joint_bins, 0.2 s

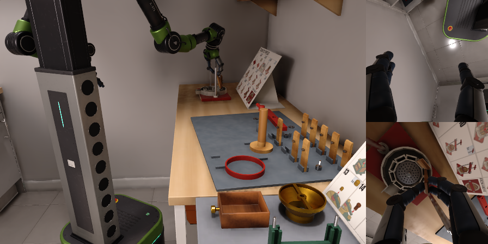R joints 17 24 77 26 -100 76, 620 -368 1026, 13 -27 -95, -3 -96 27, 3, tips 0 -10 145, 12 10 146, -12 10 147. L joints -1 -43 129 0 -108 0, 191 220 960, 30 0 -95, -95 0 -30, 126, tips 0 75 145, 12 -74 147, -12 -74 147. Torso joints 816. Base. Camera -854 -1028 1339, 79 49 -36, 51 -86 -4

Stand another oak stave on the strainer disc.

128 128 128 128 128 128 0 128 128 128 128 128 128 128 128 128 128 128 128 128 128 128 255 128 128 128 128 128 128 128 128 128 128 128 128 128
